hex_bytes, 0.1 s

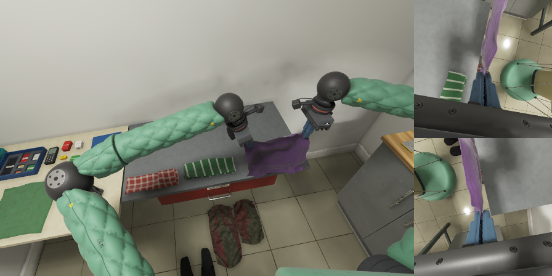R 325 616 531, -13 99 -2, -16 0 99, 2. L 111 617 497, 37 93 7, 16 1 -99, 2. Base. Camera 1645, -6 75 65, 100 7 0

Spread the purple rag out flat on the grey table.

7FE78E81F800800800FFF7F387681B800800800FF6800800800
